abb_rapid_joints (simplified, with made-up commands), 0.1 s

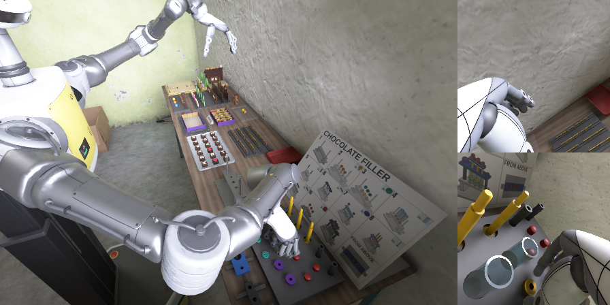R joints 57 55 -66 82 -134 101 -74, 616 -385 38, -18 -6 -98, 31 -95 0, 18, tips 16 27 122, 17 75 123, 7 47 81, -11 44 71. L joints 79 65 -42 112 73 -98 59, 656 250 472, 0 0 -100, -100 0 0, 104, tips 9 10 133, 25 -112 135, 6 -113 135, -11 -113 131. Torso joints 743. Base. Camera 371 -698 697, 24 76 -60, 94 -33 -4
T_ROB_R: MoveAbsJ [57.4,55.0,-65.8,82.2,-133.6,100.5,-73.8], v10, fine, tool0;
T_ROB_R: g_MoveTo 18.2;
T_ROB_R: Set_thumb [15.7,26.5,122.0];
T_ROB_R: Set_index [17.4,74.8,123.3];
T_ROB_R: Set_middle [7.1,47.1,80.5];
T_ROB_R: Set_ring [-10.9,43.6,71.3];
T_ROB_L: MoveAbsJ [79.3,65.1,-41.6,112.5,73.0,-97.5,59.4], v10, fine, tool0;
T_ROB_L: g_MoveTo 103.7;
T_ROB_L: Set_thumb [8.8,9.9,133.1];
T_ROB_L: Set_index [24.9,-112.5,134.8];
T_ROB_L: Set_middle [6.5,-112.5,135.3];
T_ROB_L: Set_ring [-11.4,-113.3,131.3];
Set_torso [743.4];
Set_base [0.0,0.0,0.0];

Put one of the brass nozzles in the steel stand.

T_ROB_R: MoveAbsJ [57.2,54.8,-66.0,82.0,-133.8,100.2,-73.6], v40, fine, tool0;
T_ROB_R: Set_thumb [15.4,25.7,122.2];
T_ROB_R: Set_index [17.4,75.0,123.3];
T_ROB_R: Set_middle [7.1,47.1,80.6];
T_ROB_R: Set_ring [-10.8,43.5,70.5];
Set_base [-0.1,0.1,0.0];
